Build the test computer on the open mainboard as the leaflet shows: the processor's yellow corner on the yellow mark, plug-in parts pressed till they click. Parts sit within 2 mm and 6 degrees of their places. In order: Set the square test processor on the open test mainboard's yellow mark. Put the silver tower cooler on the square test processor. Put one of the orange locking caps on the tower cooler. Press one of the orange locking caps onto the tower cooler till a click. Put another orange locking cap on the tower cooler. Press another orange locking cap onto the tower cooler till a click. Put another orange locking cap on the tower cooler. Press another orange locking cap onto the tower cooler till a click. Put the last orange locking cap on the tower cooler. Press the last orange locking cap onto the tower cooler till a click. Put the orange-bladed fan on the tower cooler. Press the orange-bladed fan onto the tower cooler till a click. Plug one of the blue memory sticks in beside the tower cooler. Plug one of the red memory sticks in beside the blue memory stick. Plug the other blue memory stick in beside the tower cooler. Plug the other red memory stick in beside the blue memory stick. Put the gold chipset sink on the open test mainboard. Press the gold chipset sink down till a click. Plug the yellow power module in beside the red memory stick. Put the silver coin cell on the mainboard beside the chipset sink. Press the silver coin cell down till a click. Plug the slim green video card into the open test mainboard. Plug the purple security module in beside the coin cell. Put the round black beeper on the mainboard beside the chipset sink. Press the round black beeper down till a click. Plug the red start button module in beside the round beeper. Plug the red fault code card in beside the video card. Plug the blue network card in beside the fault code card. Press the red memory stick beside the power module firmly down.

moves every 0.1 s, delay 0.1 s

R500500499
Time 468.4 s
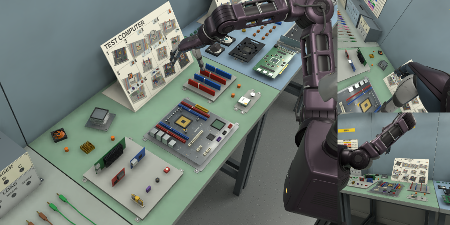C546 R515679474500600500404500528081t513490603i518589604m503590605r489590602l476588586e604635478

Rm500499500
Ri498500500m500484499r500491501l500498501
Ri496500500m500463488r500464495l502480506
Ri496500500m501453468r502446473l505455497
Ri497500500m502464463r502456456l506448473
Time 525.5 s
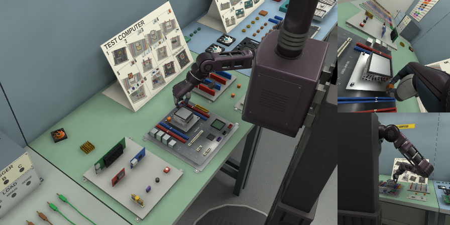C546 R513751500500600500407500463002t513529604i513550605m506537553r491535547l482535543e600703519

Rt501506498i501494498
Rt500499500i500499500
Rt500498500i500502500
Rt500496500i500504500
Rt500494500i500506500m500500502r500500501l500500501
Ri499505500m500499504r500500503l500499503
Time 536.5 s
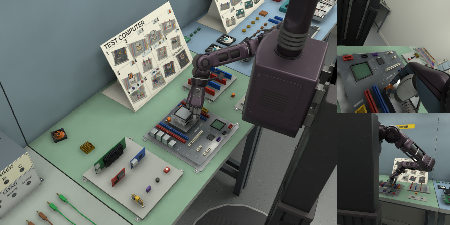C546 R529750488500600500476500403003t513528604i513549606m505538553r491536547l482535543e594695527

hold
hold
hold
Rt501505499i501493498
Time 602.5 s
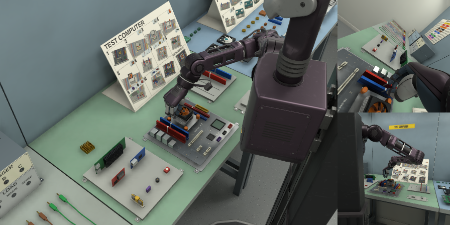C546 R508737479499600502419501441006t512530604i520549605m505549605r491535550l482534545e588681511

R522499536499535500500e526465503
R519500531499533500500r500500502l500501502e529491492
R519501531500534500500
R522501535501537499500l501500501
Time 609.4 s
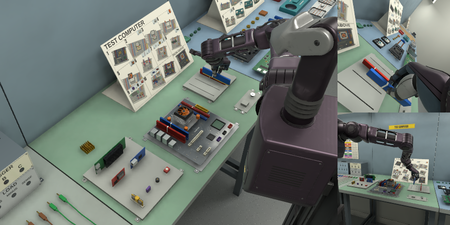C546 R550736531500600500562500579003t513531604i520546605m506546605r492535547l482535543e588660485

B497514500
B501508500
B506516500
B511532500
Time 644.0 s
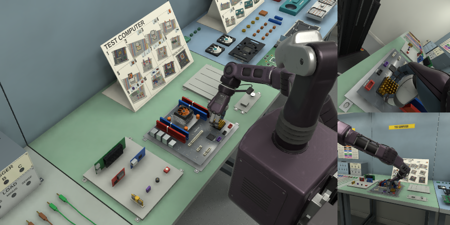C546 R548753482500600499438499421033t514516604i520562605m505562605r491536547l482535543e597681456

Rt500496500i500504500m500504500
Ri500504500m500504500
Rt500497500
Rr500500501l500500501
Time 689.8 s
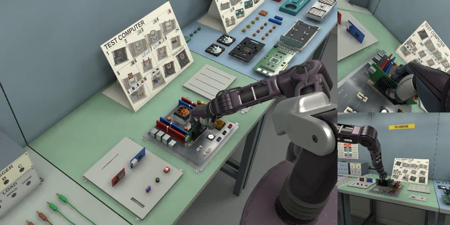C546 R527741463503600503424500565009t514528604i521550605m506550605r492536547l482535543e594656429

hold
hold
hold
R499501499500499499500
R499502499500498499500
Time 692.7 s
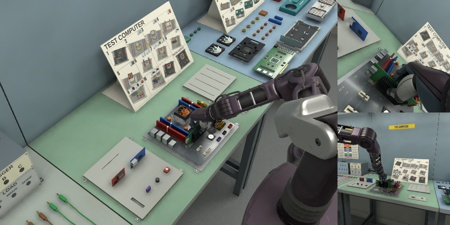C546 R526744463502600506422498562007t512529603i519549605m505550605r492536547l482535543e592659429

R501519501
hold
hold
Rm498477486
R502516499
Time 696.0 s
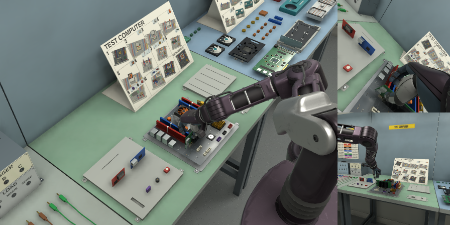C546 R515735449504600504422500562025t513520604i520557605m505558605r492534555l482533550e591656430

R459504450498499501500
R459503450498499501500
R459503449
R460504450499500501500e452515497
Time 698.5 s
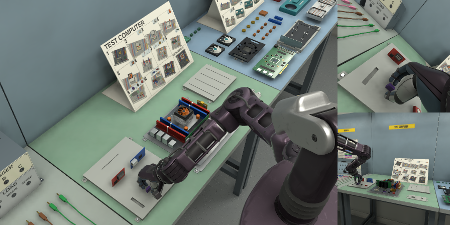C546 R483755409500600500421500562022t512522605i520556605m505556605r492534555l482533550e552677426

Rt500501499
hold
Rt500507500i500495500m500495500
Rt500505500
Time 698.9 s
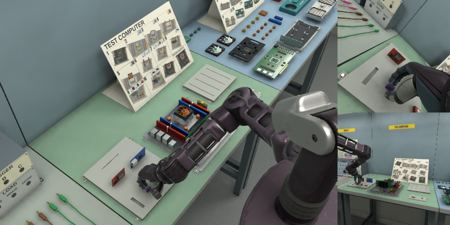C546 R483755409500600500421500562020t513523604i520556605m505556605r492534555l482533550e552677426

Ri500495500m500495500
Rt500505500i500495500m500495500
Ri500495500m500495500
Rt500505500i500494500m500495500
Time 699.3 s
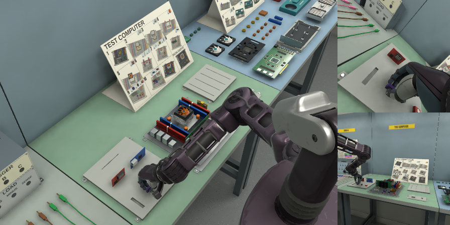C546 R483755409500600500421500562009t513528605i520550605m505550605r492534555l482533550e552677426

Rt500502500i500494500m500494500
Rt500505498i499498499m500498499
Rt501510497i499497498m500497498r500500499l501500499
Rt502515494i498496497m499496496r500500497l501500498
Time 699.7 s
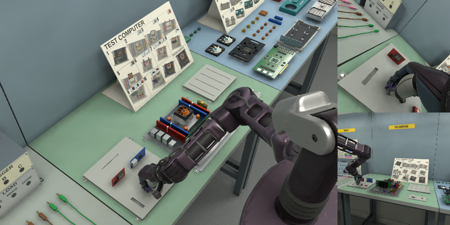C546 R483755410500600500421500562004t513529605i521546606m505546606r492534555l482533550e552677426

R500497499i499494497
R500493499t501513496i499493498m499493497l501500498
R504488501i499492497r500500498l500500498
R514485505t501512496r500500498
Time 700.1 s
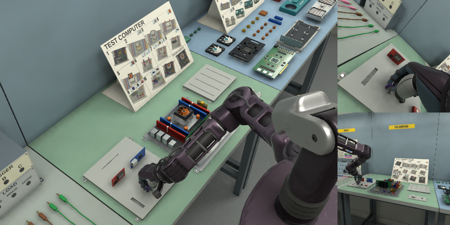C546 R483754410500600500421500562002t513532604i520547606m505547605r492534553l483533548e552677426

R528486511e528484511
R543490518i498494498r500500498l500500498
R552494522
R556496525
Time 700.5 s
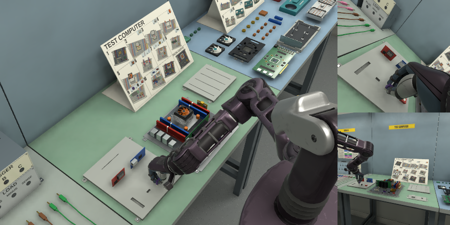C546 R493749414500600500421500562002t513532605i521546605m505547606r492534551l482533546e563671430

R556495528i498493497r500501498l500501498
R555495532e557478495
R551495537
R547495542
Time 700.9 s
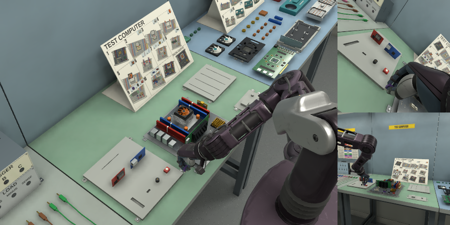C546 R516747426500600500421500562002t513532605i520547605m505547606r492535548l482534544e588664430

R543495546500500499500m500494497r499501499l500501499
R539495549
R535495551
R532497548
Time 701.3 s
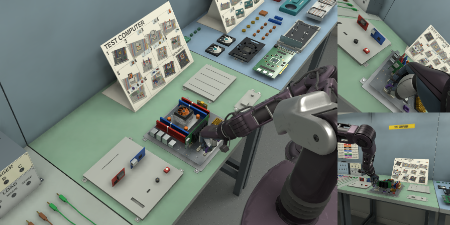C546 R535745445500600500421500562002t513532605i519547605m505547606r492535547l482535543e604657425

R526500540
R516507526
R508511514
hold
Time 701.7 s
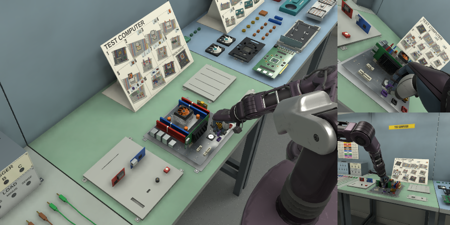C546 R546746462500600500421500562002t513532605i519547605m505547606r491536547l482535543e607656424

R500502500
hold
hold
hold
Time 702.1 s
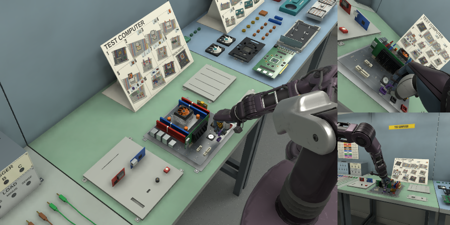C546 R547747463500600500421500562002t513532605i519547605m505547606r491536547l482535543e605656424

hold
R499500498
hold
hold
R499500499
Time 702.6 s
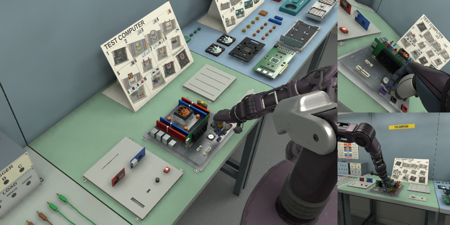C546 R547748463500600500421500562002t513532605i519547605m505547606r491536547l482535543e605656424

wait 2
R499501499500499500500
R499503500
R499504500500499500500
R499505499
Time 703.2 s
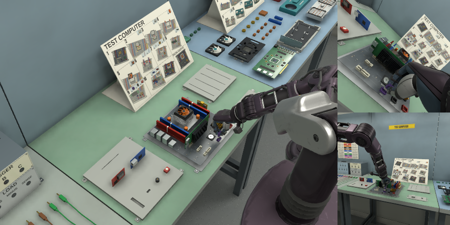C546 R547748463500600500421500561002t513532605i519547605m505547606r491536547l482535543e605657425

R499505498
R500505498
R499504499
R499504499
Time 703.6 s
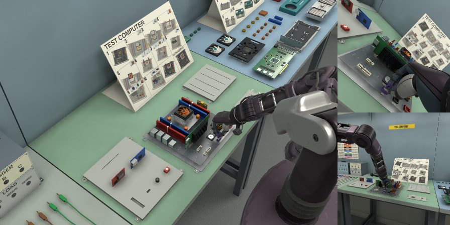C546 R547750463500600500420500561002t512532605i519547605m505547605r491536547l482535543e604658425

hold
R500502499
hold
hold
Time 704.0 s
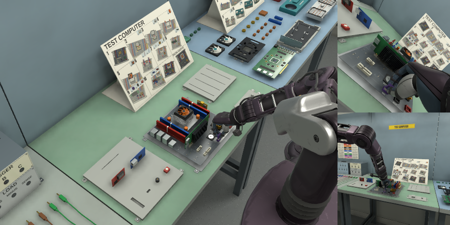C546 R547751463500600500420500561002t512532605i519547605m505546605r491536547l482535543e603658425

R499503499t501515494m500493496
R500505499500501500500t502523490i498489496m499489494l500500501
R500506499t503526487i498487495m499487493
R500507499
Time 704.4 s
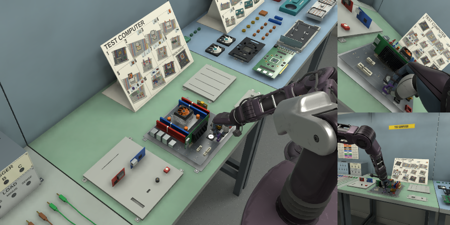C546 R547751463500600500421500561002t512532604i519547605m505546605r491536547l482535543e603659425

R500507500i497487494r500501500
R500507499l500500499
R500507499
hold
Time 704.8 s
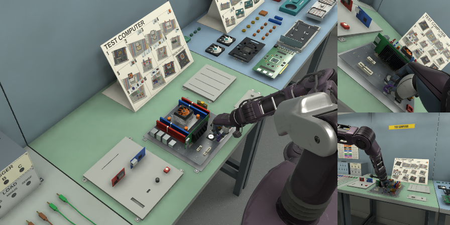C546 R547752463499600501421499561001t511532604i519546605m502546605r491536547l481535543e603660425

R500503500
R500500500
R500500500
hold
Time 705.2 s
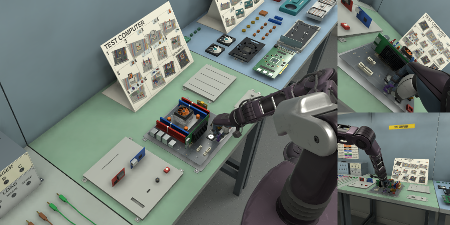C546 R547752463500600500421500561001t511532604i518546605m502546605r491536547l481535542e603659425

hold
Rt502520492i499490496m502490495
R500500499t501507498i500497499m501497499
Rt500499500i500501500m499501500
Rt500497500i500503500m499503500
Rt500495500i500505500m499505500
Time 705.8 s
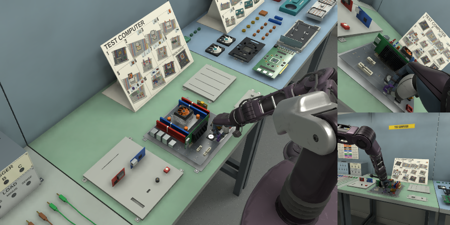C546 R547752463500600500421500561003t511531604i519547605m503547605r491536547l481535542e603659425

Rt501494500i500506500m501506500r500498502l501499503
Ri501505500m502504500r500499503
R499499499t501498500i501502500r500498505l501498505
Rm502501500r500499503l500499502
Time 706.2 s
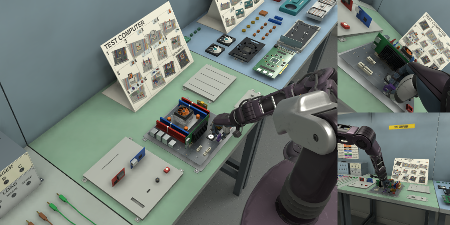C546 R547752463500600500421500561015t512525604i519553605m503553605r491535549l482534544e603659425

R499498499r500500502
R500497499r500500502l500500501
R500492499m501500500
R499487498
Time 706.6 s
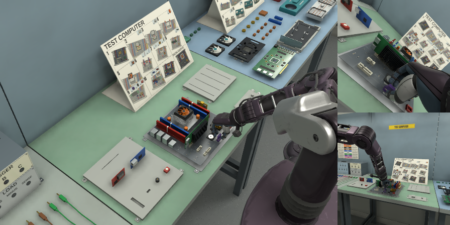C546 R547752463500600500421500561016t512525604i520554605m505554605r492534552l482533547e603659425

R494480495r500500502l501500501
R489476491l501500501
R482475485l500500501
R477476481l500500502
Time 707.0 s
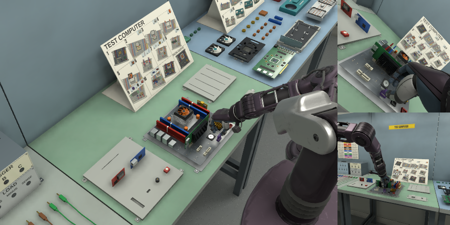C546 R545744462500600500421500561016t512525604i520553605m505554605r492534555l482533548e607656424

R477479482
R482484486
R490491492
R496497497
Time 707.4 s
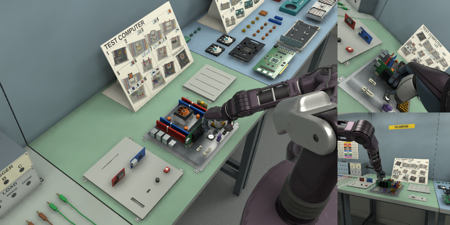C546 R536736455500600500421500561016t512525604i520553605m505554605r492534555l482533550e607654423

hold
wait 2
Rt500499500i500502500
Rt500492502i499511502m499493495
Rt500479502i497523502m499484480
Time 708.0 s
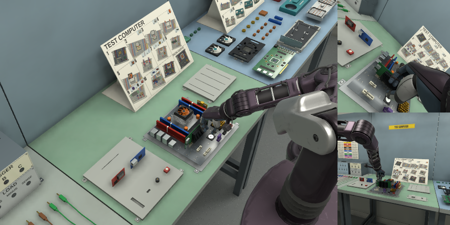C546 R535735455500600500421500561016t512525604i520554605m505554605r492534555l482533550e607654423

Rt501470499i496530499m499483467
Rt500472497i495525496m501491465
Rt500482497i495514497m501497479
hold
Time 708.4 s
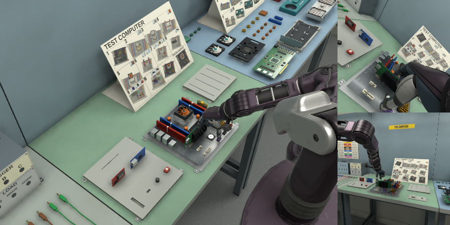C546 R535735455500600500421500561043t512502606i517580607m504536579r492534555l482533550e607654423

Rm500501496
Rm500501497
R493500494t500516501i500489501
R482500485i500488501
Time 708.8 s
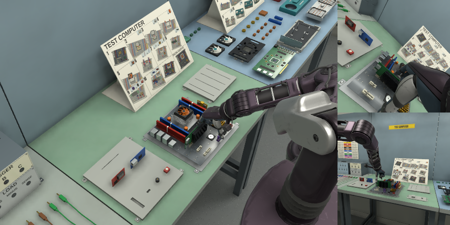C546 R535735455500600500421500561060t512490603i513587604m505537563r492534555l482533550e607654423

R469501475i500487500
R457501467t500511500i500490500e468505514
R451502462t500513500i500489500
R448502460t500513500i500488500
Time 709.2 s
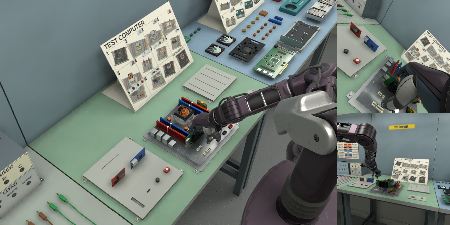C546 R524736446500600500421500561035t512506604i513573605m505537562r492534555l482533550e600656427

R448503459t500502500i500498500
R448503459t501510498i501490498m500500499r500500499l500500499e446513508
R452509462t501500500i500498500m500500501r500499500l501500500e445515503
R458519467t501509498i501489498m500500499r500500499l500500499e450520498
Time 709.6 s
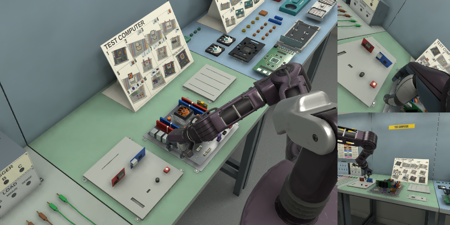C546 R503737429500600500421500561021t512517604i513563605m505537562r492534555l482533550e579661432

R470526475t500499501i500500501m500500501r500500501l500500501e461523494
R485527487t500508499i500492499m500500499r500500499l500500499e478519494
R495521494t499497501i499503501m500500501r500500501l500500501
R500511498
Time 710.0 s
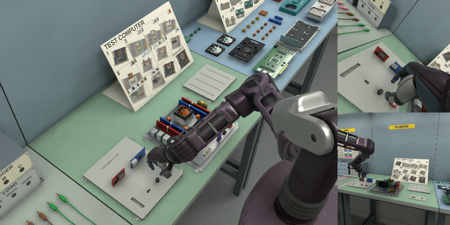C546 R490746419501600500421500561012t513522604i513557605m505536562r492534555l482533550e562669430

hold
R500499499500501500500i500502500
hold
hold
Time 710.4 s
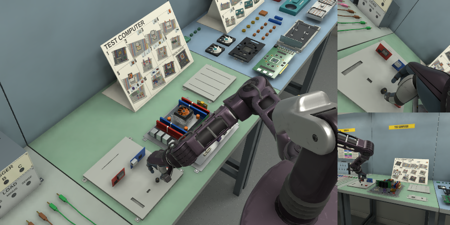C546 R490749419500600500421500562015t512520605i513559605m505536563r492534556l482533551e561671430

hold
hold
hold
R501499500
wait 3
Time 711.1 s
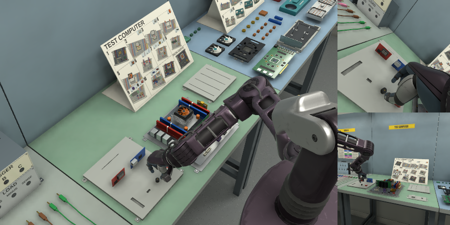C546 R490749419500600500422500562016t512519605i513559605m505536563r492534556l482533551e562671430

R500508498
R500517498
R500519498
R500515499
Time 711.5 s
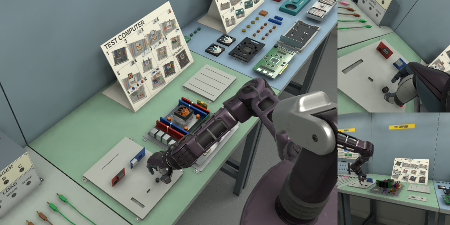C546 R490752419500600500422501562016t512519605i513559605m505536563r492534556l482533551e561673429

R501508499
hold
R500500498
hold
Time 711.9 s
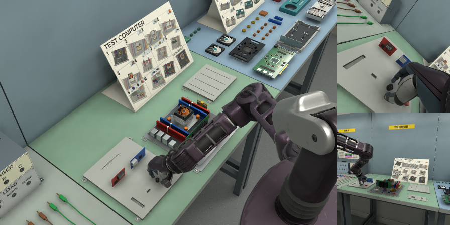C546 R490756419500600500422500562016t512519605i513559605m505536563r492534556l482533551e560675428

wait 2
Rt500506500i500495500
hold
Rt500506500
Rt500505500i500495500
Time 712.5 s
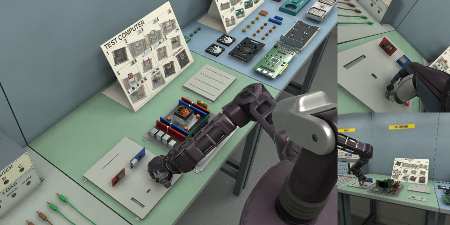C546 R490757419500600500422500562009t512524605i513555605m505536563r492534556l482533551e560676428

Rt500505500i500495500
Rt500505500i500495500
Rt500503500
Rt501504498i501495498m500500499l501500499
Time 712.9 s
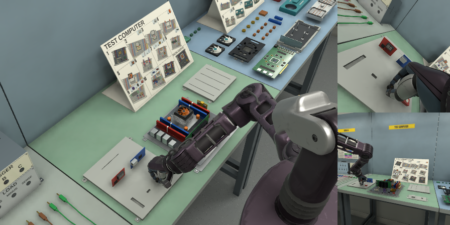C546 R490757419500600500422500562004t512528605i513552606m505536563r492534556l482533551e560675428

Rt501509497i501491497m500500497r500500498l501500498
Rt501512496i502488496
R500499499t501512496i502489496m500500497r500500497l501500498
R500495499t501512496i502489496m500500497l501500498
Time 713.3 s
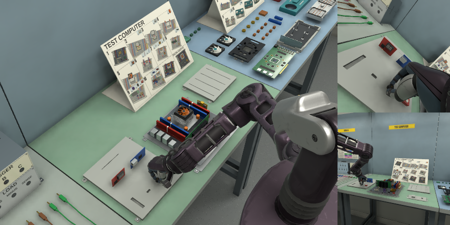C546 R490757419500600500422500562002t513529604i513550605m505537560r492534554l482533549e560675428

R501488499r500500498
R505478501m500500497r500500498l500500498
R512471505e517479508
R529473511m500500497r500500498l500500498e534477508
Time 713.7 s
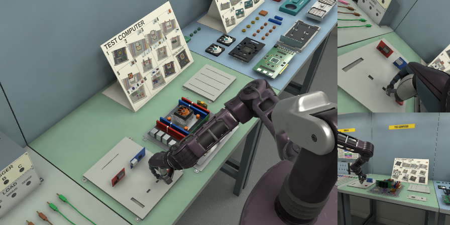C546 R491750420500600500422500562002t513529604i513550605m505537557r492534552l483533547e562673429

R545479518e551476506
R556488523m500500498r500500498l500500498
R560495526
R558499529m500501498r500501498l500501499
